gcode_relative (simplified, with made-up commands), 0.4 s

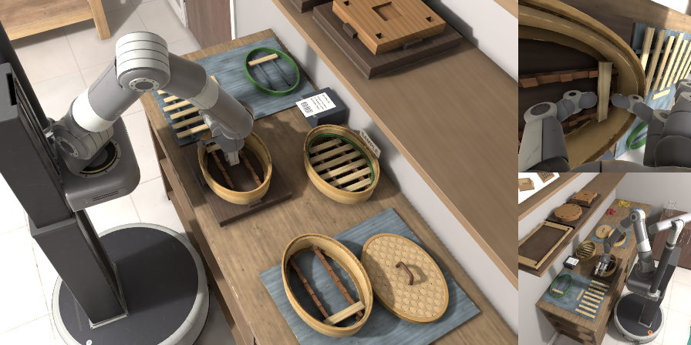R 443 38 878, -2 49 -87, -4 87 49, 23, tips 0 -24 158, 30 119 162, 0 21 160, -30 120 161. Base. Camera 148 -1014 2134, 23 57 -79, 93 -37 0

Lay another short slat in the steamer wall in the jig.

G91 G1 X0.1 Y-0.1 Z13.0 A0.0 B0.0 C0.0 S23.2
